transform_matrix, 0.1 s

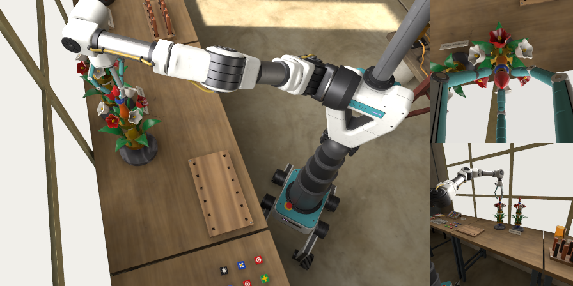R 354 -725 401, 1 0 -100, 99 12 1, 39, tips 0 -26 200, 22 13 199, -23 13 199. Base. Camera 810 -116 1289, -43 -23 -87, -49 87 1
matrix: -0.119 0.993 0.010 0.354 0.993 0.119 -0.001 -0.725 -0.002 0.010 -1.000 0.401; gripper: 0.039; thumb: 0.000 -0.026 0.200; index: 0.022 0.013 0.199; middle: -0.023 0.013 0.199
base: 0.000 0.000 0.000

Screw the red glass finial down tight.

matrix: -0.641 0.768 0.002 0.354 0.768 0.641 0.000 -0.725 -0.001 0.002 -1.000 0.401; gripper: 0.036; thumb: 0.000 -0.022 0.200; index: 0.020 0.012 0.199; middle: -0.021 0.012 0.199
